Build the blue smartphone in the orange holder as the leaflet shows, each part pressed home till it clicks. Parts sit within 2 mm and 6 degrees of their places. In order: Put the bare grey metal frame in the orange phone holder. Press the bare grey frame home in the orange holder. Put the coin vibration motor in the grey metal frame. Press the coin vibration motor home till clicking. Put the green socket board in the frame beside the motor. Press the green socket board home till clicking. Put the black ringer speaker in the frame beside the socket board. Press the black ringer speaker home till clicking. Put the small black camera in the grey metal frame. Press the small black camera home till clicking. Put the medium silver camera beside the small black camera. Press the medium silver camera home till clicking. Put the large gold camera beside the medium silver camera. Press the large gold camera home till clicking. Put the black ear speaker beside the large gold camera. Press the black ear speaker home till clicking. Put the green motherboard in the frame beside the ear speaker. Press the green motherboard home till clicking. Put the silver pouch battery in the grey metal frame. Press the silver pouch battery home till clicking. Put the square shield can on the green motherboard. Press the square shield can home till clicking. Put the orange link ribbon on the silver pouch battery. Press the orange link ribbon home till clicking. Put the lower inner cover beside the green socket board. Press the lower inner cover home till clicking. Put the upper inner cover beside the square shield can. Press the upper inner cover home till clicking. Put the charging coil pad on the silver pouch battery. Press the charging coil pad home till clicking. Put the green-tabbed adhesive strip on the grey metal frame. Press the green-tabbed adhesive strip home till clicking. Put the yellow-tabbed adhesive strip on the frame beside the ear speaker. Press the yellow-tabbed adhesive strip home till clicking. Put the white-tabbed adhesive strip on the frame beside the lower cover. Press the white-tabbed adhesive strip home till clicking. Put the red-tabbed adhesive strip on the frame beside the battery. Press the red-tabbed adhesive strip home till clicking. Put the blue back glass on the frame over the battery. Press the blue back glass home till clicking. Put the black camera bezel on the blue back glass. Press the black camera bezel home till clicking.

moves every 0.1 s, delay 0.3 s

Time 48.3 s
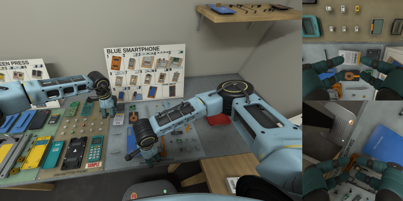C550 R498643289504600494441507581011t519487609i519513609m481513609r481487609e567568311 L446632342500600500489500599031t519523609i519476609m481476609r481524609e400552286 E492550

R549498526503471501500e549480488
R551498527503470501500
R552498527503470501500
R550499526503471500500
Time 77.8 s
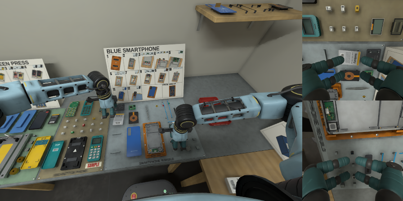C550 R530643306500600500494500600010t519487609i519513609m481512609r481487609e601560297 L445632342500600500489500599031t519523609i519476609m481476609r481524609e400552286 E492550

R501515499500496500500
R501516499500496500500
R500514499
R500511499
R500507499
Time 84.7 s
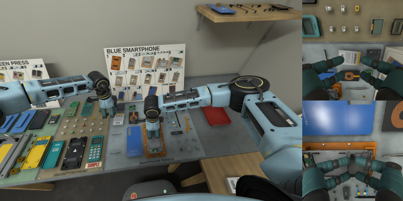C550 R501645320500600500489500599009t519488609i519513609m481513609r481488608e572564311 L446632342500600500489500599031t519523609i519476609m481476609r481524609e400552286 E492550

R502501491t500499500
R502502493
R501504496
R500506498
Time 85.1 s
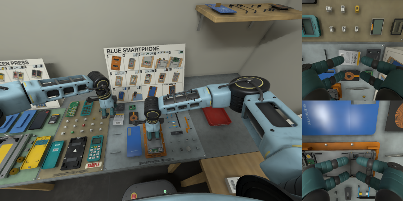C550 R501645317500600500489500599014t519485609i519515609m481515609r481485609e573565311 L446632342500600500489500599031t519523609i519476609m481476609r481524609e400552286 E492550

R500507499
hold
R501504499
hold
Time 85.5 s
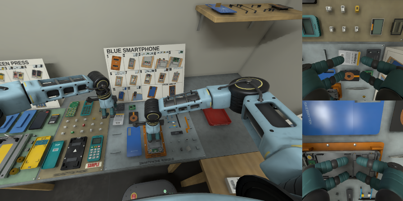C550 R501647317500600500489500599014t519485609i519514608m481515609r481485609e573566310 L445632342500600500489500599031t519523609i519476609m481476609r481524609e400552286 E492550

R501502499i500502503
R501496498i500502504
R499489498
R490486498i500502504
R480486497i500501501e481493505
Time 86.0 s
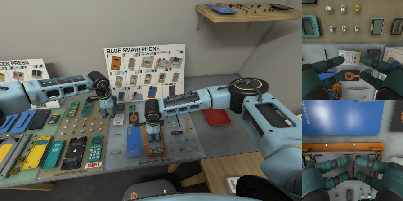C550 R501647317500600500489500599013t519485609i519514607m481515609r481485609e573566310 L446632342500600500489500599031t519523609i519476609m481476609r481524609e400552286 E492550

R472489496i500500499
R472492496
R480495496i500499499
hold
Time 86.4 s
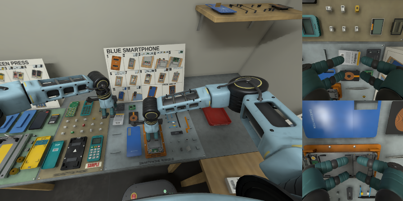C550 R497643316500600500489500599015t519485609i519516611m481515609r481485609e568564312 L445632342500600500489500599031t519523609i519476609m481476609r481524609e400552286 E492550

hold
hold
hold
R506500499500495500500i500499499m500499499r500501499
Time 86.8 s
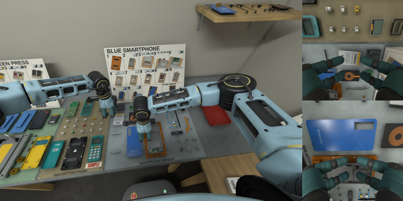C550 R491642315501600500489500599015t519485609i519515609m481515609r481485609e564564312 L446632342500600500489500599031t519523609i519476609m481476609r481524609e400552286 E492550

R512500499500490500500t500502499i500496498m500497498r500504498
R524499499500481500500t500501500i500499500m500499500r500501500
R535499498500473500500t500502499i500497499m500498499r500503499
R543499497500466500500t500500501i500501501m500501501r500499501
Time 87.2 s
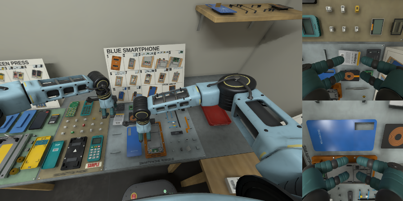C550 R492642315500600500486500599014t519485609i519515609m481514609r481485609e565564312 L446632342500600500489500599031t519523609i519476609m481476609r481524609e400552286 E492550

R547500497500463500500
R548500497500462500500m500501501e541487488
R549499497500461499500
R548499496499461499500
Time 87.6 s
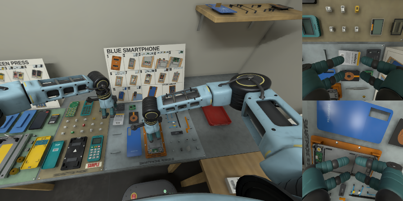C550 R503642315500600500455499589011t519486609i519513609m481513608r481487609e577561310 L446632342500600500489500599031t519523609i519476609m481476609r481524609e400552286 E492550

R548499496499461499500t500500499
R548500497499461499500
R548500497500461499500
R547500497500462499500
